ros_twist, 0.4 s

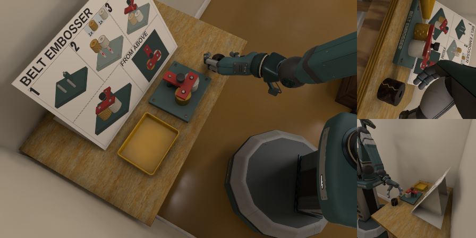R 500 -194 69, 36 -73 -58, 90 44 0, 59, tips 15 9 124, 21 84 125, 4 84 125. Camera 541 273 718, 5 -34 -94, -97 -24 3

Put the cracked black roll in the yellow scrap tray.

twist: {linear: {x: -0.005, y: -0.004, z: -0.051}, angular: {x: 0.00, y: 0.00, z: 0.00}}
gripper: {position: 0.059}
thumb: {thumb_x: 0.000, thumb_y: 0.000, thumb_z: 0.000}
index: {index_x: 0.000, index_y: 0.000, index_z: 0.000}
middle: {middle_x: 0.000, middle_y: 0.000, middle_z: 0.000}
